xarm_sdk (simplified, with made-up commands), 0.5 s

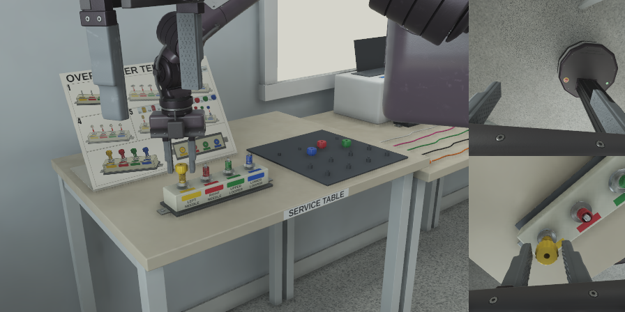R 559 -51 943, 0 0 -100, -90 -43 0, 36. L 286 394 1220, 0 0 -100, 0 -100 0, 110. Base. Camera 37 742 1308, 42 -84 -34, -90 -43 -3
right.set_servo_cartesian([558.9, -51.3, 943.1, 179.8, 0.1, -64.6])
right.set_gripper_position(276)
left.set_servo_cartesian([285.7, 393.9, 1220.4, 179.9, 0.1, 0.0])
left.set_gripper_position(850)
base.move(0.0, 0.0, 0.0)

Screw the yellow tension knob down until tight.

right.set_servo_cartesian([558.6, -51.6, 943.6, 179.9, 0.3, -38.8])
left.set_servo_cartesian([285.7, 394.1, 1220.3, 179.9, 0.0, 0.0])
base.move(0.1, 0.0, 0.0)
